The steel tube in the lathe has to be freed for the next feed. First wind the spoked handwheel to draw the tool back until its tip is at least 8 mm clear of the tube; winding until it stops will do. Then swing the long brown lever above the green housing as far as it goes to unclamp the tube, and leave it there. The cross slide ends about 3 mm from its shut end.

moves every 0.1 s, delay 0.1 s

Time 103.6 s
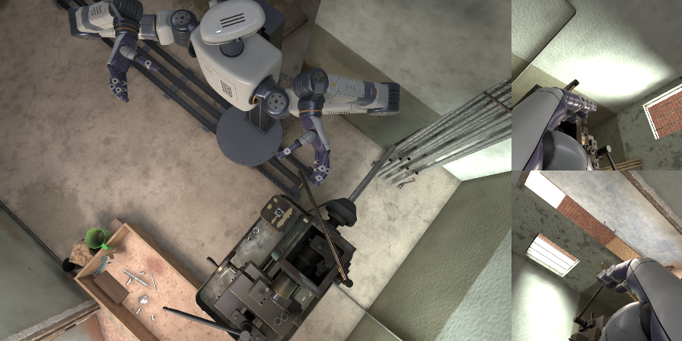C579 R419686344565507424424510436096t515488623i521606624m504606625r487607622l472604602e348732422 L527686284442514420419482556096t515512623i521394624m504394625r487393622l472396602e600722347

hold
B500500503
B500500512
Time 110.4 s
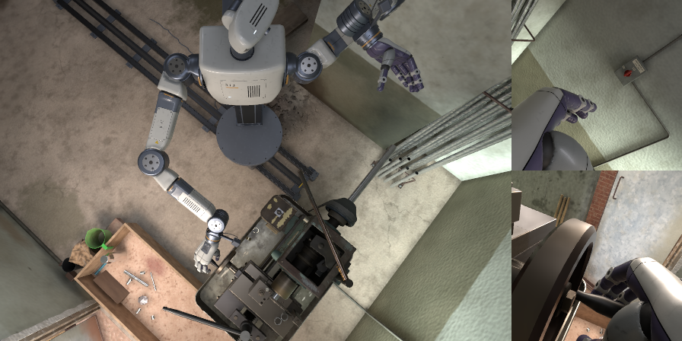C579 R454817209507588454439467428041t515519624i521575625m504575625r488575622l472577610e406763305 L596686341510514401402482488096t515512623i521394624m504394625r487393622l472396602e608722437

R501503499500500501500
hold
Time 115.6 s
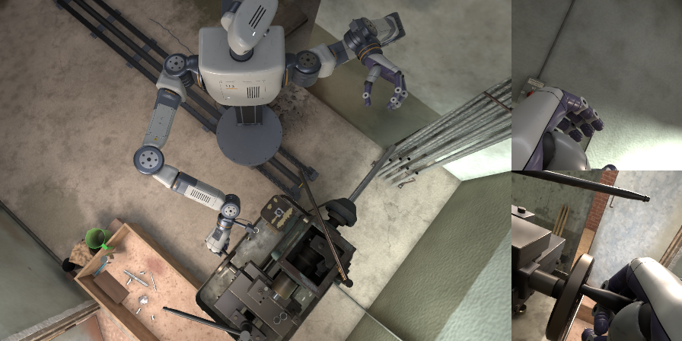C579 R467803223506588453439466429000t512527623i519529591m506530581r491530582l481532576e410744302 L580685328474519406421552533041t515481624i521425625m504424625r488424622l473422609e619745425

R500547499i500502503 L490505491499510484500
R490544487i500503503 L488506489499510484500
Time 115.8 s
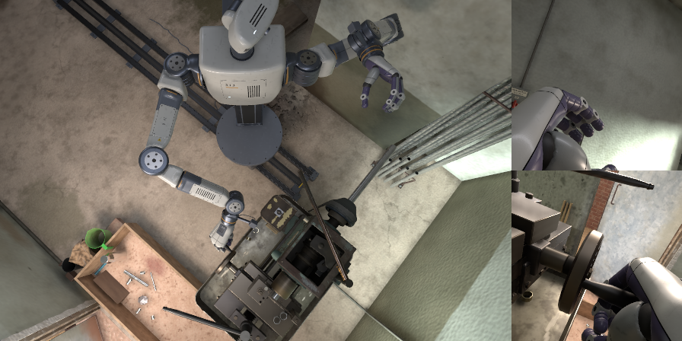C579 R469810226506588453439466429000t512528623i520530592m506533586r491530582l481532577e412749301 L578686328469522407430561538041t515481624i521425625m504424625r488424622l473422609e619747425

R480536477 L488506489499511484500
R474526471i500500499 L489506490499511484500
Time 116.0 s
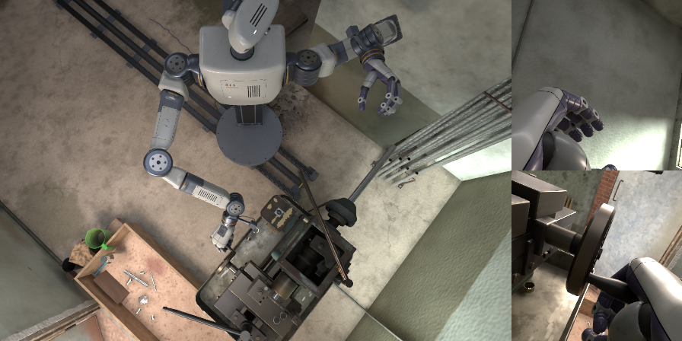C579 R467821223506588453439466428000t512528623i519532594m505534587r491530582l481532577e413755302 L575688325465526410443570543041t515481624i521425625m504424625r488424622l473422609e619749426

R472510468 L489507490500511484500
R467494463 L489508489500510484500
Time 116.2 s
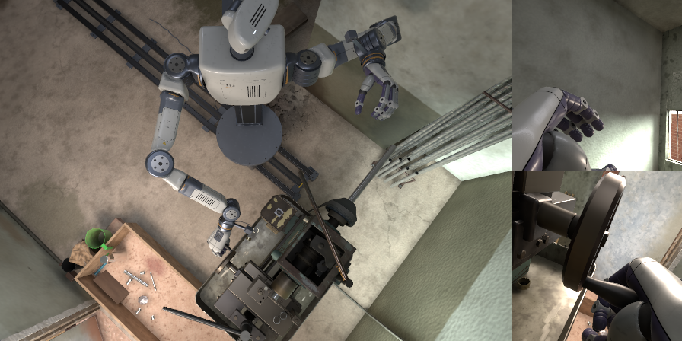C579 R464825219506588454440466428000t512527623i520533594m505534587r491530582l481532577e413757302 L573689324462529412452575546041t515481624i521425625m504424625r488424622l473422609e619749425

R465473460 L487508487500510484500
R470466469i500499500 L485508488499511484500
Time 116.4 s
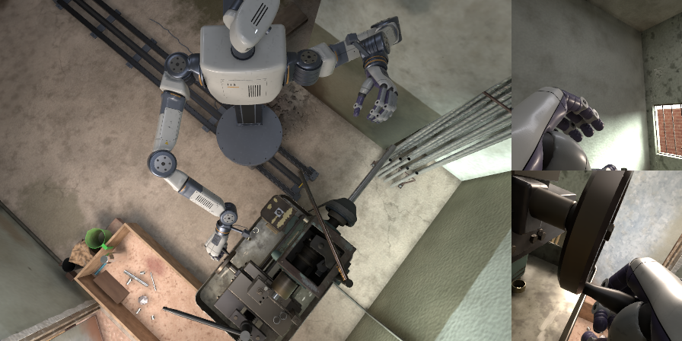C579 R459825213504587451440463429000t511525623i519532593m505534587r491530582l481532577e414758302 L572691322459534415464579549041t515481624i521425625m504424625r488424622l473422609e620749425

R483460484 L486508491499511484500
R493453494 L490509493499510484500
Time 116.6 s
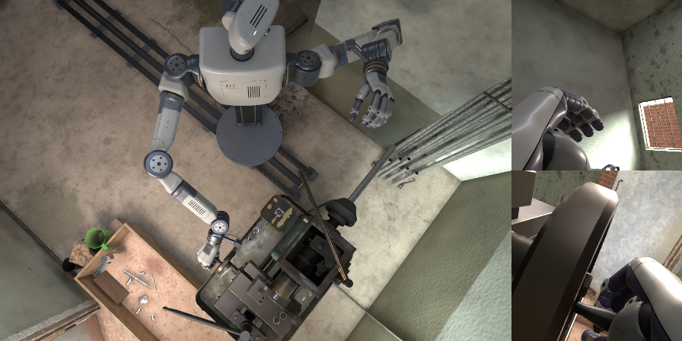C579 R453819206505588452439465429000t512526623i519531593m505534587r491530582l481532577e412754302 L568693319457539419477583551041t515481624i521425625m504424625r488424622l473422609e620749423

R505453505m500499499 L490510492499510483500
R516455516i500497495m501497495r500498495 L489511491499511483500
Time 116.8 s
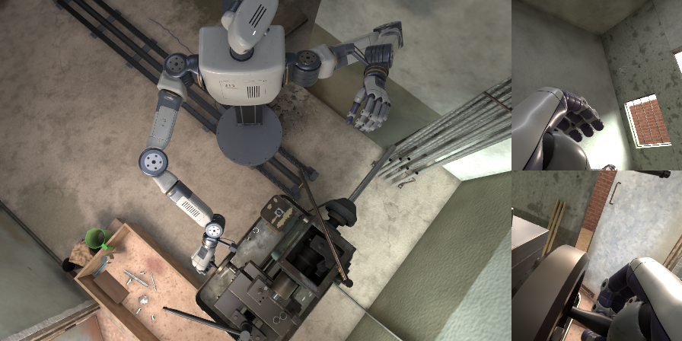C579 R450811204505588453439465429000t512526623i520533596m505535590r491532585l482532577e409750302 L566695318455543422491585552041t515481624i521425625m504424625r488424622l473422609e622749420

R528462529i499494491m501495492r500496491 L490511494499511484500
R534473537i499494490m501495491r500496492 L492512496499511484500
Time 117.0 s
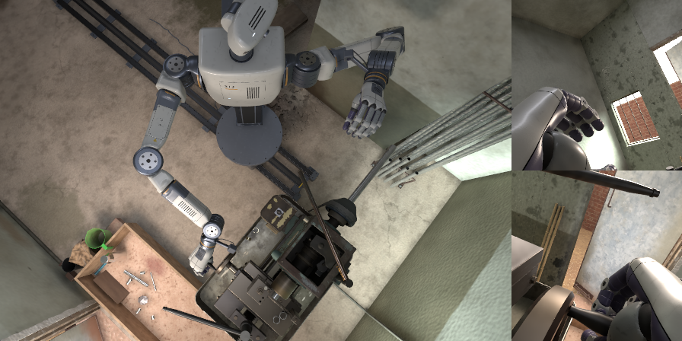C579 R451803205506588453439466429000t512527623i520533596m505535590r491532585l482532576e407745303 L563697315455548425505585552041t515481624i521425625m504424625r488424622l473422609e623749415

R532490536i499495491m501496490r500499498 L491513494499510484500
R529504533i499497493m501498493r500501502 L488514490499510483500
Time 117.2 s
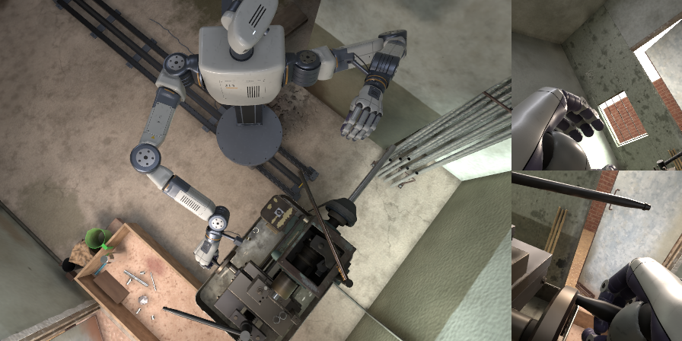C579 R458798213506588453439466428000t512528623i519530591m506532585r491529580l481532575e407742303 L561700314455553428518584551041t515481624i521425625m504424625r488424622l473422609e625748411

R525518529i500498496m500501498 L486514489500510483500
R522528526i500499500m499504506 L488514492500511484500
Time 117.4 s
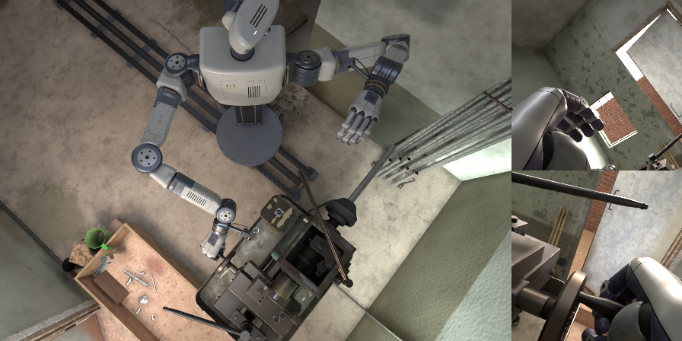C579 R463799219506588453439466429000t512528623i519530589m507530580r491529581l481532576e408742302 L559703312457558431532582548041t515481624i521425625m504424625r488424622l473422609e626748407

R516538518i501500504m498505509 L490515494499511484500
R508545508i501501506m499502506 L490516492499510484500
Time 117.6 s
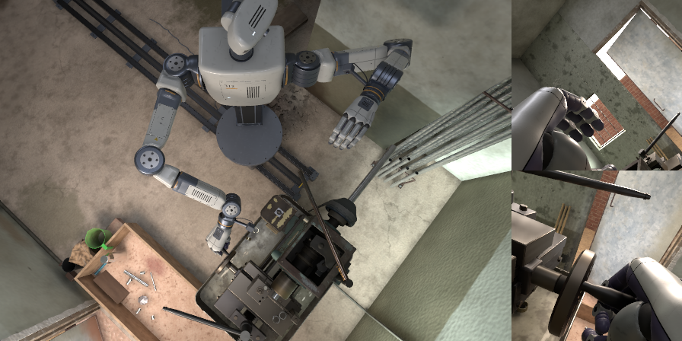C579 R467804224506588453439466429000t512528623i519530589m506532582r491530582l481532577e410744302 L556706310459563434545577546041t515481624i521425625m504424625r488424622l473422609e627746402

R496546495i501502506m500500501 L488517490499510484500
R486542484i500503504 L486518488500510484500
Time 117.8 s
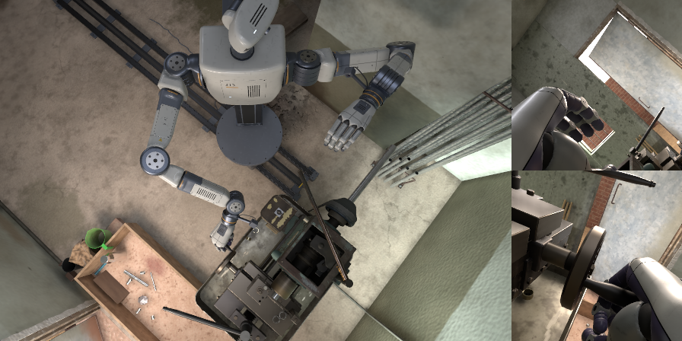C579 R470812226506588453439466428000t512528623i520530593m505534588r491530582l481532577e413749301 L554709309461567437557571541041t515481624i521425625m504424625r488424622l473422609e628745397

R477534476i500501500 L486518489500511483500
R474521470i499500497 L487519490500511483500
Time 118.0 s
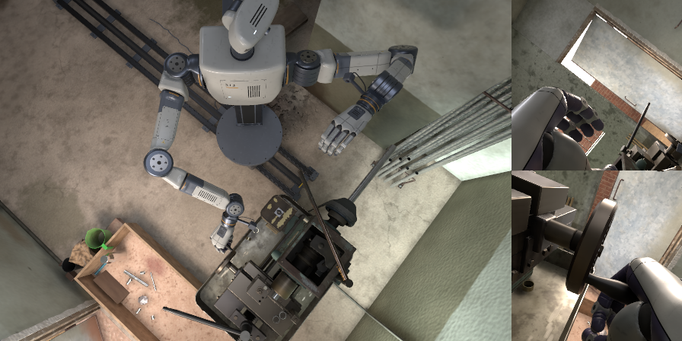C579 R467820223506588453439466428000t512528623i520532597m505534587r491530582l481532577e413753301 L552713307465571439567565536041t515481624i521425625m504424625r488424622l473422609e628743393

R471506466i500498496 L488520490499511484500
R467488461 L488519489499510484500
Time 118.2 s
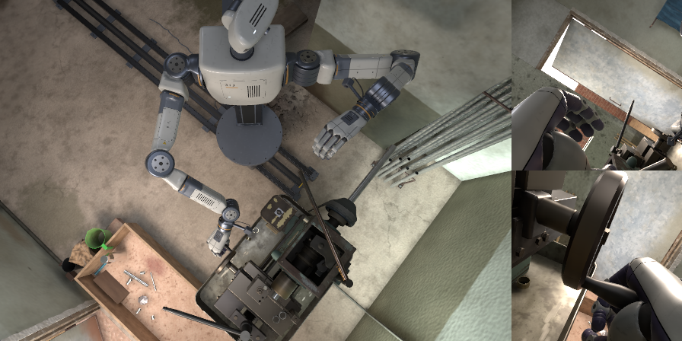C579 R463826219506588454440466428000t512526623i520532595m506533587r491530582l481532577e414757302 L549717305469575442577556531041t515481624i521425625m504424625r488424622l473422609e628742387

R466473463i500499499 L486518489500509485500
R476475477 L487515492500507488500
